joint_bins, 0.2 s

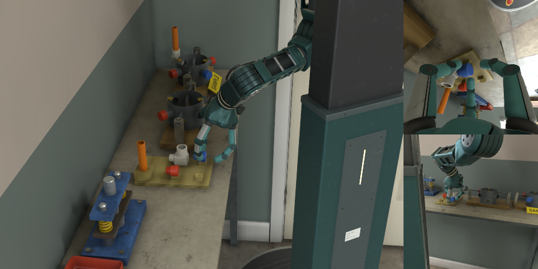R joints -108 -10 98 -42 -86 -59, 72 302 44, -2 36 -93, -100 3 4, 42, tips 0 -29 152, 25 15 152, -25 14 152. Torso joints 835. Base. Camera -1032 758 812, 80 -32 -51, -39 -92 -3

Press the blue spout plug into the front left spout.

128 129 123 128 131 131 72 128 128 128 128 128 128 128 128 128 128 128 128 128
